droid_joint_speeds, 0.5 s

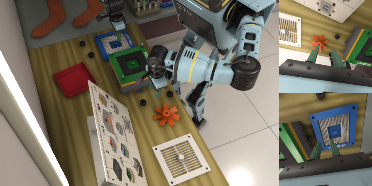R joints 105 61 -91 131 80 -86 88, 376 -251 108, 0 0 -100, -31 -95 0, 29. L joints 122 38 -96 101 95 -87 44, 508 176 186, 0 0 -100, -32 -95 0, 43. Torso joints 422. Base. Camera 1068 719 1240, -39 -44 -81, -76 65 0

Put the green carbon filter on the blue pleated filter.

[0.12, -0.71, 0.05, -0.31, 0.12, -0.13, 0.39, 0.73, 0.00, 0.00, 0.00, 0.00, 0.00, 0.00, 0.00, 0.61, 0.000, 0.000, 0.000, 0.000]
